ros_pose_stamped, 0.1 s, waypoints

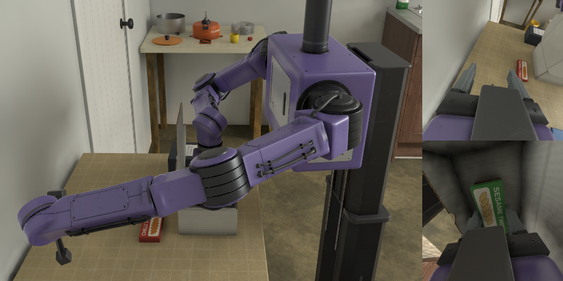R 299 -56 66, -1 -1 -100, 99 -12 0, 54. L 648 168 186, 0 -88 -47, -100 0 0, 72. Base. Camera 413 1097 816, -9 -89 -46, -99 10 0
right_pose: {position: {x: 0.2986, y: -0.0558, z: 0.0662}, orientation: {x: 0.749, y: 0.663, z: -0.004, w: 0.001}}
right_gripper: {position: 0.0539}
left_pose: {position: {x: 0.6482, y: 0.1682, z: 0.1861}, orientation: {x: 0.605, y: -0.606, z: 0.366, w: 0.364}}
left_gripper: {position: 0.0719}
base: {forward: 0.0000, left: 0.0000, turn_left: 0.000}

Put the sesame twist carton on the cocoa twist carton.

right_pose: {position: {x: 0.2988, y: -0.0556, z: 0.0557}, orientation: {x: 0.752, y: 0.659, z: -0.003, w: 0.001}}
right_gripper: {position: 0.0519}
left_pose: {position: {x: 0.6476, y: 0.1685, z: 0.1861}, orientation: {x: 0.605, y: -0.606, z: 0.366, w: 0.364}}
base: {forward: -0.0001, left: 0.0000, turn_left: 0.001}
